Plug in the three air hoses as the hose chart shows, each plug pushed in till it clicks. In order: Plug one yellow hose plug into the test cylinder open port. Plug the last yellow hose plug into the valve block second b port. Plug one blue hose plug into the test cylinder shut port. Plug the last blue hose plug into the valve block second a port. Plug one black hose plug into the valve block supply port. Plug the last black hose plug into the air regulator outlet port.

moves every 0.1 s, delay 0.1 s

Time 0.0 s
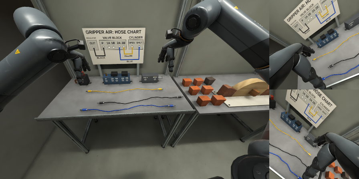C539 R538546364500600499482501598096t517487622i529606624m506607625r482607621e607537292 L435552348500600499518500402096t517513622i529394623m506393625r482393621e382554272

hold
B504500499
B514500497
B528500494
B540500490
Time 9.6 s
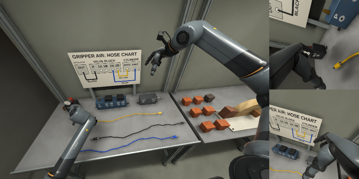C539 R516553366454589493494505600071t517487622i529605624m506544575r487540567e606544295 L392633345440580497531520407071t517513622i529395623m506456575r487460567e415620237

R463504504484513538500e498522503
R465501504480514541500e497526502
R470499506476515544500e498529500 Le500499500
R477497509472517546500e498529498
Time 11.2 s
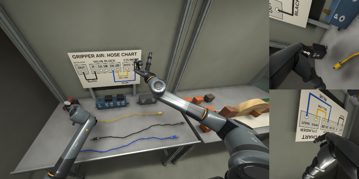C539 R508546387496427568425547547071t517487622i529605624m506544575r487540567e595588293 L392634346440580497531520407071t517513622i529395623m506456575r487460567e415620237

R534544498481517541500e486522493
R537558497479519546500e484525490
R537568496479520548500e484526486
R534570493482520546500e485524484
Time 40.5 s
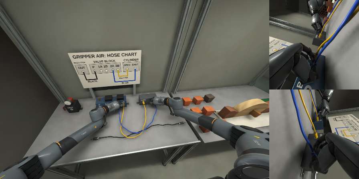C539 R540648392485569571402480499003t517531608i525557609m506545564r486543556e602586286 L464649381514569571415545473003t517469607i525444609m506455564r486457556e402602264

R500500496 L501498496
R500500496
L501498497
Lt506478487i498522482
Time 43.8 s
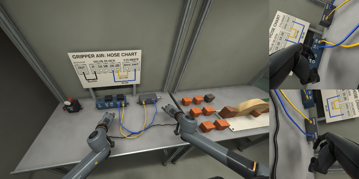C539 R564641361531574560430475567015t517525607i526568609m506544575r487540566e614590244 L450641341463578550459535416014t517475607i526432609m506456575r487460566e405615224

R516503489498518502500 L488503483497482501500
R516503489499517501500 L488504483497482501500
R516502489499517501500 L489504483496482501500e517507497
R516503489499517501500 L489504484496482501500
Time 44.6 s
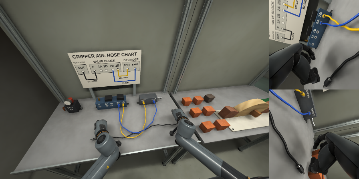C539 R579644350552579533475477594015t517525607i526568609m506544575r487540567e605601235 L439644325443581515509525404014t517475607i526432609m506456575r487460566e420622218

R514502491499514501500e493507499 L489503486497484501500
R512502492499512501500e495505500 L491503488498487501500
R509501495499510501500 L493502491498490501500
R506501496499507500500 L495501494498493501500
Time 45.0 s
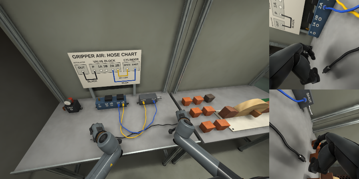C539 R586646345556581518499478598015t517525607i526568609m506544575r487540567e602604233 L434645317441581497533521408014t517475607i526432609m506456575r487460566e426623218

R503501498
R501500499500501500500 L499500499
hold
L500500500
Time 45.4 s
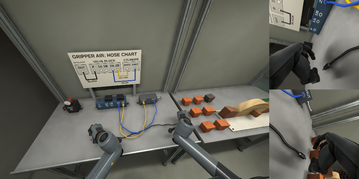C539 R588646344557581515503479598015t517525607i526568609m506544575r487540567e601605233 L433645316441580493537520409014t517475607i526432609m506456575r487460566e428624218

R500502500500500499500 L500502500500499501500
R500509501501500493500 L501510500499499506500
R500518501502500487500 L501518501498500512500
R500523501502500487500 L501523501498500513500
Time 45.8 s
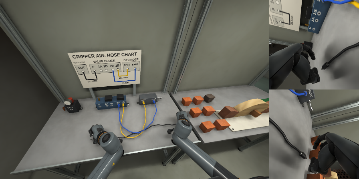C539 R588648345563576516502478597015t517525607i526568609m506544575r487540566e600606234 L433648316436576492536521409014t517475607i526432609m506456575r487460566e428624219

R499523501501499489500 L500524500498499511500
R499519500501499494500 L500520499
R500513499 L500514499
R500507499500500500500 L500508499500500500500
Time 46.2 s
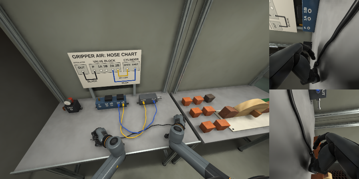C539 R588657345572567518499476597015t517525607i526568609m506544575r487540567e597609236 L432657316426567490534524409014t517475607i526432609m506456575r487460566e429624221

hold
hold
hold
Rt501505501i500495500 L500500500t501496501i500506500
hold
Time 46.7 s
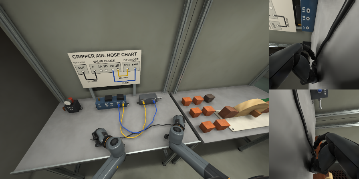C539 R588658345572567518499476597014t516525607i526568609m506544575r487540567e596609237 L433658316426567490534524409014t516475607i526432609m506456575r487460566e429624222

Rt501504500i500495500 Lt501496500i500506499
R500501501t501502500i500495500 Li500506500
Ri499495500 Lt500498500i499505500
Rt500502500i499495500 Li499505500
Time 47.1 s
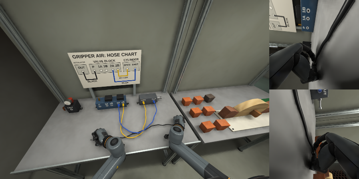C539 R588658345572567518499476597006t517529608i525561609m506544575r487540567e596609237 L433658316426567490534524409006t517470607i525440609m506456575r487460566e429624222

Rt500503500i499495500 Lt500502500i500501499
Rt500499499i500499499 Lt501496497i500506496m500500498r500500499
R501500500t501505497i499494496m500500499r500500499 Lt502489495i499511493m500500497r500500497
Rt502511494i499489492m500500497r500500497 Lt503484493i499514491
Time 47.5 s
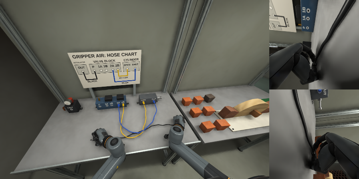C539 R588658345572567518499476597005t517530608i525558609m506544575r487540566e596609237 L433658316426567490534524409004t517470607i525443608m506456574r487460566e429624221

Rt502514494i499488492 Lt502485494m500500497r500500497
Rt502508497i500491495m500500497r500500497 Lt503484493i499516490m500500497r500500497
Rt502505499i500494497m500500497r500500497 Lm500500497r500500497
Rm500500497r500500497 Lm500500497r500500497
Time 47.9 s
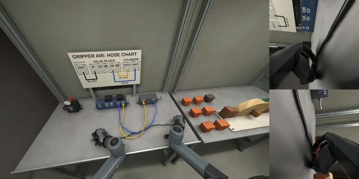C539 R588658345572567518499476597003t516532606i525558609m506544571r487540563e596609236 L433658316426567490534524409003t516468607i525443609m506456570r487460562e429624221

Rm500500497r500500497 Lm500500497r500500497
Rm500500497r500500497
Lm500500497r500499498
Rm500500497r500501498
hold
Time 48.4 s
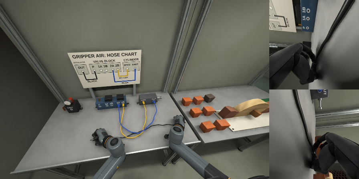C539 R588658345572567518499476597003t517531607i525558609m506544567r487540559e596609236 L433658316426567490534524409003t516468607i525443609m506456566r487460558e429624221

Lm500499498r500499499
Rm500501498r500501499
hold
Lr500499499
Ri499493496r500501499
R499492500 L500495500e496499502
R499479499 L500485500
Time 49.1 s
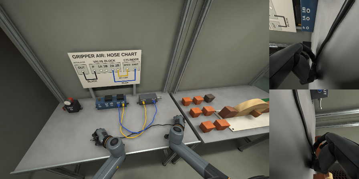C539 R588658345572567518499476597003t517531607i525558609m506545564r487542557e596609236 L433658316426567490534524409003t516468607i525443609m506455564r486458556e429624221

R491473495499497500500e509492495 L497478502500502500500
R477475488498491500500e512489491 L492476504500505500500
R466481482498485501500 L487481506499509500500
R460487478498483501500i499492495 L483488508499512500500
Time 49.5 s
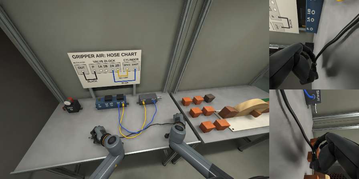C539 R585650343571568520495477597003t517531607i525558609m506545564r486543556e599606234 L432651316426567492532524408003t516468607i525443609m506455564r486457556e425624221

R457490478497482501500t502507497i500491494 L481494510500514500500
R456491480497482501500t502509496i499490493 L480496510500515500500
R456493484497483501500t502511496i499488493e506493499 L480496510499515500500
R454494491498484501500t502512495i499487492e502500508 L480496511499515500500
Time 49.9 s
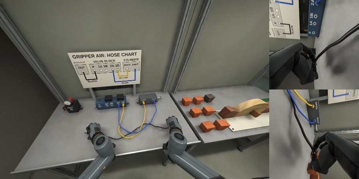C539 R565643334562570537467481592003t517531607i525557609m506545564r486543556e603602228 L423646321426567507512522403003t516468607i525443609m506455564r486457556e414620217

R452496499499486501500t503514494i499486490e495510515 L481497511499515499500
R450497506499487501500t503512495i499487491e488517521 L480496510500515499500
R449498510499487501500t503510496i499489492e484519525 L480496510500515499500
R449498512500488501500t503508497i499491494m500500499e482518527 L480496511499515500500
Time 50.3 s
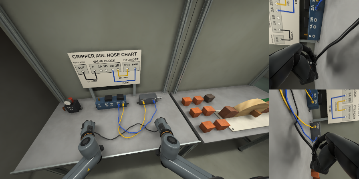C539 R546641332553571547450482584003t516532606i525557609m506545564r486543556e601605234 L415645326429567520492521402003t516468607i525443609m506455564r486457556e402612213

R449498512500488501500t503507498 L479496511499515500500
R449498511500487500500t503508497 L480496510500515499500
R449498511500487500500t503510496i499489493 L480497510500515499500
R449497511499488501500t503509497i499490494 L479497510499515499500
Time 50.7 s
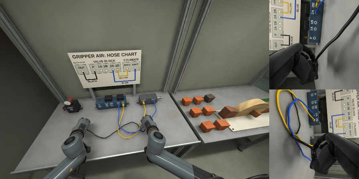C539 R521641338542571557433482572003t516531607i525557609m506545563r486543556e592613246 L405644332436568536468520407003t516468607i525443609m506455564r486457556e390602211

R450498511499488501500i499489493e477509530 L479496511499514500500t505485494
R450498511500488501500t503511496i499488492e478506530 L479496511499514500500
R450498512500488501500t504513494i499486490 L479497511499515499500
R450498512500488501500t504514494 L479496511500515499500i499517488
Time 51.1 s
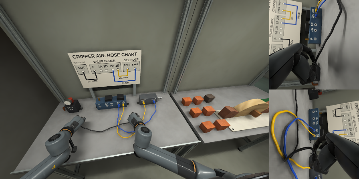C539 R498640343531571563421482559003t516531607i525557609m506545563r486543556e581618259 L396642337446569548449519416003t517468607i525443609m506455564r486457556e382591211

R450498511500487501500t504516494i499483489 L479496511499515500500
R450497511500487501500 L479496511499515500500
R450497512500488501500 L479496511499515499500
R450498512500488501500 L478497511499515499500
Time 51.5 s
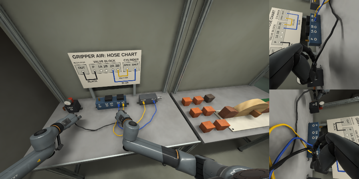C539 R475639348518571568412482543002t515532607i525557609m506545563r486543556e569619271 L387641342458569559431518430003t517468607i525443609m506455564r486457556e376582215

R450498512500487501500e472491529 L478497511499515499500
R450498512500487500500e471489529 L478496511499514499500
R450498512499488501500e469488526 L478496511499514500500
R450497512499488501500 L479497510499514500500
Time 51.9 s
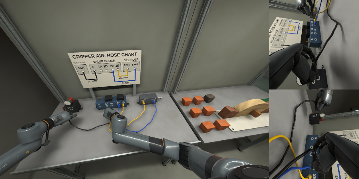C539 R452638354506571570405482526002t515532607i525557610m506545563r486543556e555615283 L378639347473571565418518446003t517469607i525443609m506455564r486457556e373576222

R454497512500488501500 L481497509499512499500
R460498510500490501500 L484497508499510499500
R468499508500492501500 L488498506500508500500
R477499506500494501500 L492498504500506500500
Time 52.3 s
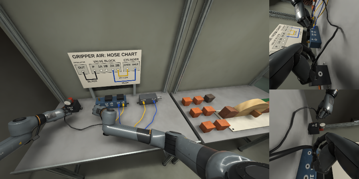C539 R434637358495571570402481512002t515532607i525557610m506545563r486543556e541609292 L371638351484571568410518461003t517469607i525443609m506455564r486457556e372575232

R486499504500496501500 L495499502499504500500
Rt507515494i499483487 L498499501
Rt507513495i499484489
Rt506512496i499485490
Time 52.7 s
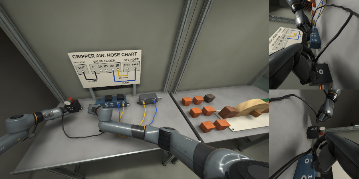C539 R424636360489571569402481504002t515532607i525557610m506545563r486543556e536605295 L368638353490572569407518468003t517469607i525443609m506455564r486457556e373575236

Rt504507498i499489493r500501499
Rt503507498i499490494
hold
Rr500500501
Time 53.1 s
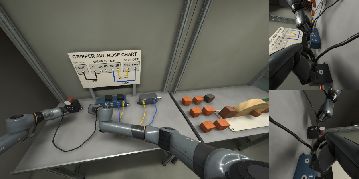C539 R424636360489571569402480504003t517531608i525557610m506545563r486543556e536606295 L368638353490572569407518468003t517469607i525443609m506455564r486457556e373575236

R499505501499499500500 L501505502500501500500
R498516504498498500500 L501515504500502500500
R498524507498497499500 L500524506500503500500
R498527509497497499500 L499527509500503500500
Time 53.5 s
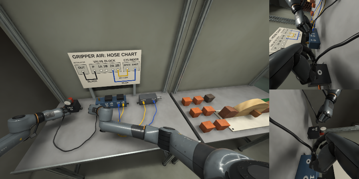C539 R424640361488572568402480503003t518531608i525557610m506545563r486543557e535605295 L368641354491572569406518469003t517469607i525443609m506455564r486457556e374577238

R497521510497498500500 L500521511500502500500
R497510513t502509497i499490493m500500501 L499510513
R499502512t502508497i499491493 L499502512
R500499509 L499500508
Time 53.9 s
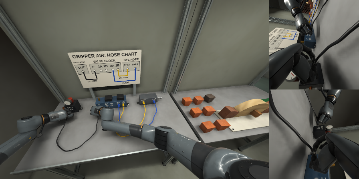C539 R423648364486574565402481501003t518531608i525557610m506545563r486543557e531603295 L369649357494572569405518473003t517469607i525443609m506455564r486457556e379584247

R499499506i499491494 L499499506
R500500505 L499499505
R499500505 L500500505
R500500505 L499500505
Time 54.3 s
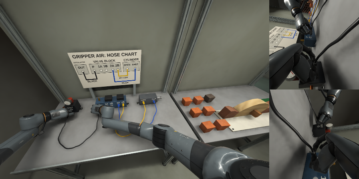C539 R422648369486574565402481501003t518531608i525557609m506545564r486543557e529602296 L368649362493572569405518473003t517469607i525443609m506455564r486457556e380585251

R500499504 L499500504
R500500504 L500500504
R500500503 L500499504
hold
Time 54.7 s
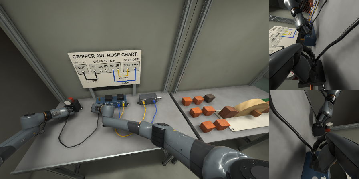C539 R422648371486574565402481501003t518531608i525557609m506545564r486543557e528600297 L368650363493572569405518473003t517469607i525443609m506455564r486457556e382585253

hold
hold
R500501502501500500500t502512495i499487491r500499500 L500500503t505479490i499521484
R500501503t503517492i499483488 L500500504t505478489i498522482
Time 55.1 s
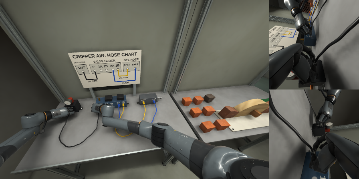C539 R422648371486574566402481501004t518531608i525557609m506545564r486543557e528600297 L368649364493572569405518473003t517469607i525443609m506455564r486457556e382585254

R500501505501500500500t503519491i499481486 L499499506t505477488i498524481
R500501508t504521489i499479484 L499499508
R500501510501500500500t504524488i498478482 L499500510
R500502510502500500500 L500501509
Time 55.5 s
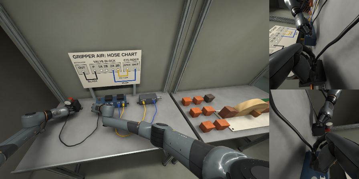C539 R422648373486573567402481500003t517531608i525557609m506545564r486542557e527600298 L367649365493572569405518473003t516469607i525443610m506455564r486457556e383585256

R500501509t505523488 L499500509
R500502511 L499501511
R501503513 L499501513
R502503516e497491507 L499501515
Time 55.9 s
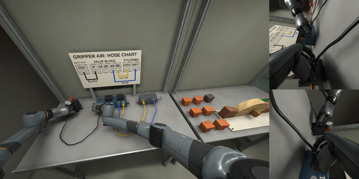C539 R422649375486572568402481500003t517531607i525557609m506545564r486542557e525600298 L367650367493572569405517473003t516469607i525443610m506455564r486457556e384586260

R501503517t504524487i498478484e496489508 L499501516t504476488i498523483
R501503518 L499501516
hold
L499501514
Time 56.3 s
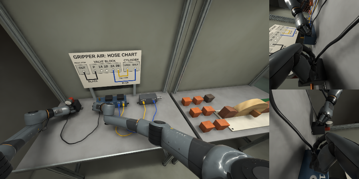C539 R421649377486572568402481500003t517531607i525557609m506545564r486542557e524598300 L367650370493572569405517473003t517469607i525443609m506455564r486457556e386587264

hold
R502503515
hold
hold
R501502510 L500500509
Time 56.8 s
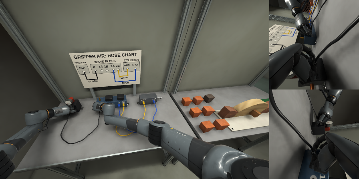C539 R421649377485572568402480500003t517531607i525557609m506545564r486542557e524598301 L367650370493572569405517473003t517468607i525443609m506455564r486457556e387587265

R500501505 L500500505
R500500500 L501499501
R500499497 L502499498
R500498496 L502498497
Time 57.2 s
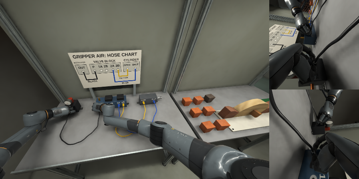C539 R422649374486572568402481500002t516532607i525557610m506545564r486542557e526599298 L367650367493572569406517472003t516469607i525444610m506455564r486457556e385586258

R499498496 L501498497
hold
R498498497i498477481 L501498498
R498498497500499500500 L501498497
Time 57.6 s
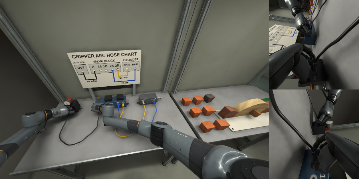C539 R422649373486572568402481500002t514533607i525557610m506545564r486542557e527599297 L367650365493572569406517472002t515468607i525444610m506455564r486457556e383585256

hold
L501498497500500500500
R498497496
Lt507477486i498523481
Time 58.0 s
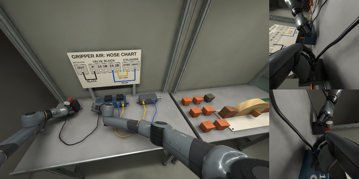C539 R422649373487572568402481500002t514533607i525557610m506545564r486542557e526599297 L367649365493572569406517472002t514468608i525444611m506455564r486457556e383585255

R498498496t506517491i499482486 L501499498t506482490i499518486
R498498498t502506497i499493496 L501499499t502494497i500507496
R498498499t500499500i500501500 L501499500t500501500i500499500
Rt500499500 L501499500t500502500
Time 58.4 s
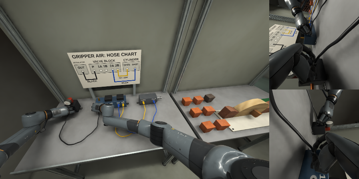C539 R421648373486572568402481500003t515532607i525557610m506545564r486542557e526599298 L367649366493572569406517472002t514468607i525444611m506455564r486457556e383585256

Rt500499500i500503500 L500499500t500502500i500498500
R500499500t500498500i500503500 L501499501500501500500t500502500i500498499
R500498499t501495500i501507500m500500502r500499502 L501498500t501505500i501493499m500500502r500501502
R500490495t502490499i501511499m500499505r500499505 L501491495t501510501i501488498m500501505r500501505
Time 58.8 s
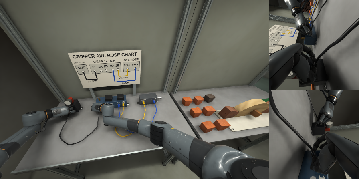C539 R421648373486572568402481500007t514529608i525560610m506545564r486542557e526599298 L367649366494572569405518473007t514471607i525441611m506455564r486458556e383585257

R503481489t502485500i501515499m500500506r500499505 L501482489t502513501i501485499m500500506r500501505
R506477477t502484507i502517503m500500506r500499506 L504477477t502514506i501484502m500500506r500501505
R507477467t501487510i501514507m500500506r500499505 L506475466t502513510i501486507m500500506r500501505
R509477463t501493507i501509507m500499505r500499504e526507500 L504475461t501509507i501490507m500501505r500501505
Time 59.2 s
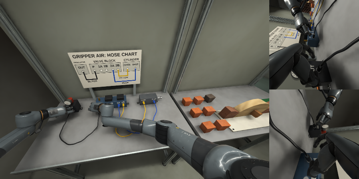C539 R423640366486572568402481499032t517513611i527578612m506544571r487541563e533599300 L368642359493572569405517472030t516486611i527423611m506456570r487459562e378581247

R512476463e525506500 L499475462t500504502
R515475467i500501501r500500501e524505499 L495475465
R516475472r500500501e522503500 L494474469
R515477477e518501501 L495476474500501500500
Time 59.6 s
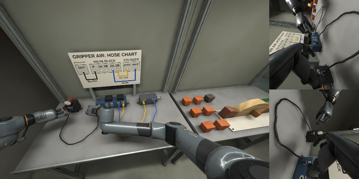C539 R428629351485572568402481499039t517508616i527584617m506543575r487540566e544603300 L367631343493572569406517472039t517492616i527416617m506457574r487460566e371569229

R513481480e514500500 L495480479
R510485485500501500500e510500500 L496485484
R506490490 L497490489
R503495496 L498496494
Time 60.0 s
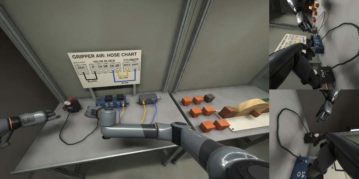C539 R433621343486572568402481500039t517508616i527584617m506543575r487540567e550603300 L364622334493572569405517472039t517492615i527416617m506457574r487460566e369559220

hold
R500500500
hold
hold
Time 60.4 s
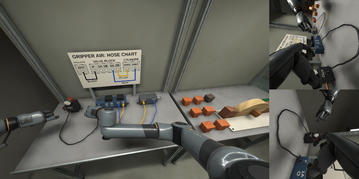C539 R434620342486572568402481500039t517508616i527584617m506543575r487540567e551603300 L364622333493572569405518472039t517492615i527416617m506457574r487460566e369557219

hold
hold
hold
hold
